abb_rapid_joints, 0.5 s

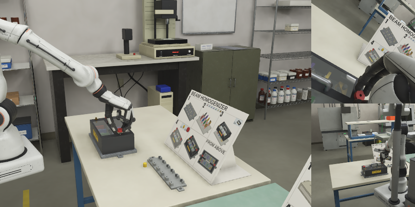R joints 27 -6 133 12 19 -27, 512 -189 125, 2 0 -100, 94 -34 2, 16, tips 22 45 176, 34 83 178, 9 83 177, -15 61 80, -31 59 72. Torso joints 529. Camera -135 -1315 625, 58 76 -29, 80 -60 0
MoveAbsJ [27.4,-6.4,132.7,12.4,19.0,-27.1], vmax, fine, tool0;
g_MoveTo 16.2;
Set_thumb [21.9,45.2,176.5];
Set_index [34.0,82.5,178.1];
Set_middle [8.7,83.0,177.4];
Set_ring [-14.7,60.6,79.7];
Set_little [-31.3,59.5,72.4];
Set_torso [528.5];

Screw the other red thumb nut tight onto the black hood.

MoveAbsJ [27.3,-5.9,133.2,13.4,17.6,-27.5], vmax, fine, tool0;
g_MoveTo 1.1;
Set_thumb [23.8,57.7,173.3];
Set_index [32.5,75.4,175.8];
Set_middle [8.5,78.1,175.1];
Set_ring [-14.7,60.8,79.3];
Set_little [-30.4,59.0,72.6];
